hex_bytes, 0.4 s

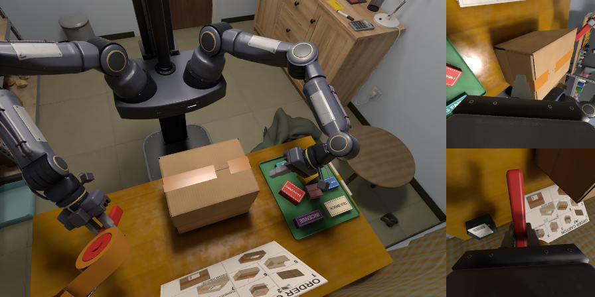R -261 690 142, 53 71 -47, 84 -38 37, 22. L 208 681 331, -66 75 -3, -75 -66 4, 0. Base. Camera 918, 6 85 52, 100 -7 0

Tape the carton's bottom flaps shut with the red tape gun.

A164A08599AFAE36A1FF970C7338BD672896B56FFF800800800
